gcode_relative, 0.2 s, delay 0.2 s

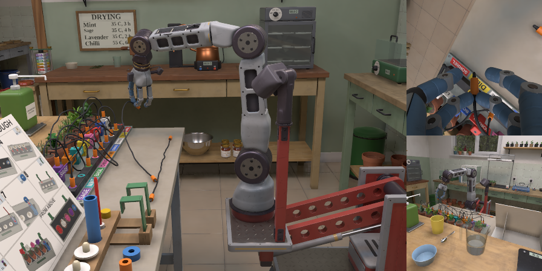R 731 -174 947, 18 -34 -92, -56 74 -38, 29, tips 19 -22 147, 18 22 147, -18 9 144, -18 -9 144. Base. Camera 437 1382 1295, 3 -95 -30, -100 -2 -2

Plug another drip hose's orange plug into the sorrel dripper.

G91 G1 X32.7 Y22.0 Z-0.5 A8.0 B-8.3 C-9.2 S28.8
